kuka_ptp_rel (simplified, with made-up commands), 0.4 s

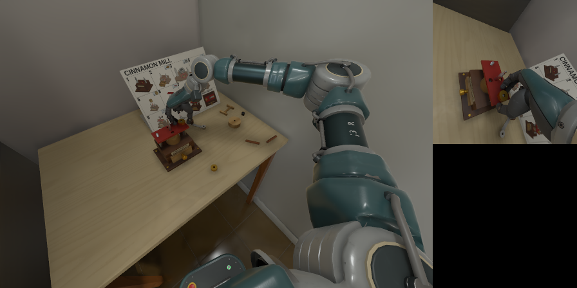R joints 97 45 -99 90 109 -51 -25, 594 -91 144, 0 0 -100, 46 89 0, 35, tips 15 22 124, 24 72 126, 6 71 125, -10 41 66, -22 39 60. Torso joints 678. Base. Camera 125 -34 554, 58 -25 -77, -40 -92 0

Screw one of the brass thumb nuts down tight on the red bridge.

GRIP(24.6)
SET_thumb({thumb_x -0.2, thumb_y 3.7, thumb_z 0.0})
SET_index({index_x -0.5, index_y -6.3, index_z 0.2})
SET_middle({middle_x 0.0, middle_y -5.5, middle_z 0.0})
